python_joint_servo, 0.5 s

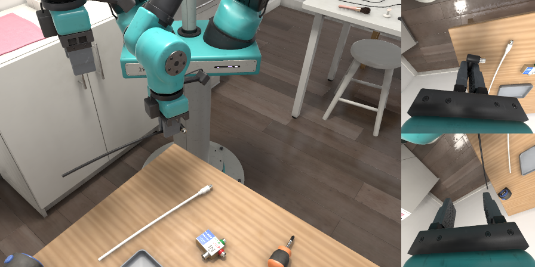R joints -15 25 98 -22 64 92, 599 -221 314, -1 0 -100, 92 39 -1, 56. L joints -33 50 100 -25 43 -10, 583 -66 117, 0 0 -100, 89 46 0, 8. Camera 1175 -34 647, -73 5 -68, 6 100 0
right.servo_j([-0.254, 0.438, 1.710, -0.378, 1.121, 1.609])
right.gripper.move(0.056)
left.servo_j([-0.570, 0.880, 1.753, -0.435, 0.755, -0.166])
left.gripper.move(0.008)

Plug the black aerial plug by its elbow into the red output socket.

left.servo_j([-0.560, 0.878, 1.729, -0.428, 0.777, -0.107])
left.gripper.move(0.000)
